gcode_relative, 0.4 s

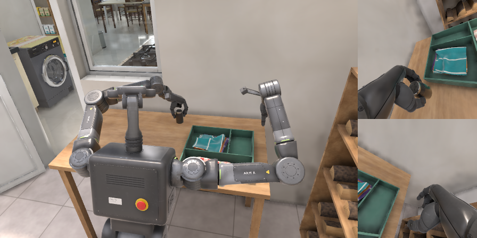R 452 -499 983, 0 -1 -100, 97 -26 0, 39, tips 15 9 124, 15 84 126, 6 43 74, -10 41 66, -22 39 59. L 562 -75 911, -1 0 -100, -57 82 0, 34, tips 15 -18 124, 24 -69 126, 6 -67 125, -10 -43 56, -22 -42 51. Base. Camera -551 -347 1605, 82 21 -53, 20 -98 -6

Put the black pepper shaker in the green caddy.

T1 G91 G1 X0.0 Y0.0 Z0.0 A0.0 B0.0 C0.0 S39.0
T2 G91 G1 X-12.3 Y-66.8 Z-1.5 A0.0 B0.0 C0.0 S19.4
